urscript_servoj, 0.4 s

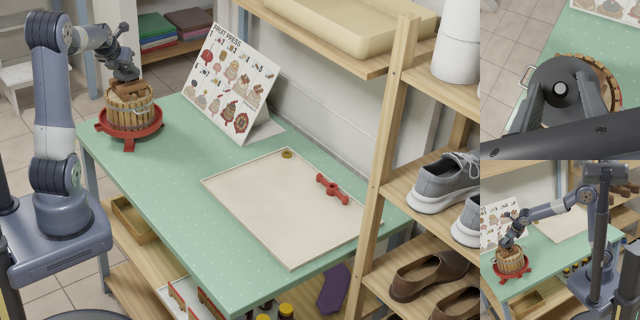R joints -46 20 92 -12 30 16, 450 370 1107, 51 38 -77, 61 -79 2, 40. Torso joints 523. Base. Camera -313 -1351 2093, 47 66 -59, 82 -57 2
servoj([-0.8025, 0.3430, 1.6020, -0.2155, 0.5231, 0.2867])
rq_move(163)
set_torso([0.523])
set_base([0.000, 0.000, 0.0000])

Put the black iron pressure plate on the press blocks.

servoj([-0.8022, 0.3550, 1.6201, -0.2280, 0.4921, 0.3007])
rq_move(186)
set_base([0.000, 0.000, -0.0002])
